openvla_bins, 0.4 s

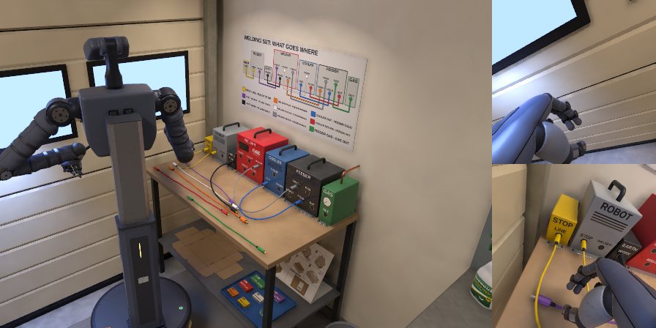R -372 -68 2469, -12 78 62, 91 -16 39, 23, tips 15 28 125, 24 65 125, 7 66 126, -10 40 66, -21 39 60. L -849 49 2010, 0 80 60, 81 35 -47, 23, tips 15 -27 125, 24 -66 126, 7 -66 125, -10 -40 66, -22 -40 59. Base. Camera 1938, 3 -90 -44

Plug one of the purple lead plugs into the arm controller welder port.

126 130 134 123 126 125 61 128 128 128 128 128 128 128 128 128 128 128 128 128 128 128 128 128 128 128 128 128 64 128 128 128 128 128 128 128 128 128 128 128 128 128 128 128 128 128 128
